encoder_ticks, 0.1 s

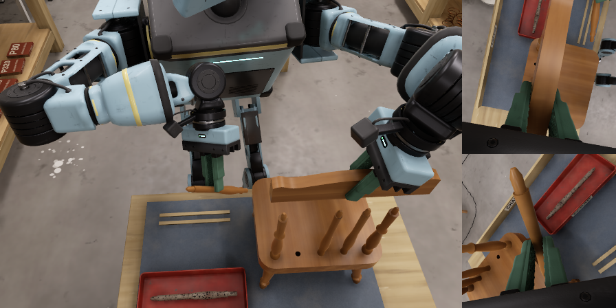R joints 135 27 -87 126 -111 98 -41, 476 -75 306, 60 -3 -80, -54 -75 -38, 12. L joints 139 21 -74 56 110 -106 129, 602 135 444, -3 -34 -94, -100 9 0, 20. Torso joints 354. Base. Camera 872 -94 921, -60 8 -79, 15 99 -1
3583,2355,1061,3485,789,3159,1582,12,3629,2290,1208,2681,3296,837,3512,20,354,0,0,2048

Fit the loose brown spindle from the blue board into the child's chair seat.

3602,2294,1033,3455,728,3157,1526,0,3630,2291,1208,2681,3296,837,3512,0,354,0,0,2048
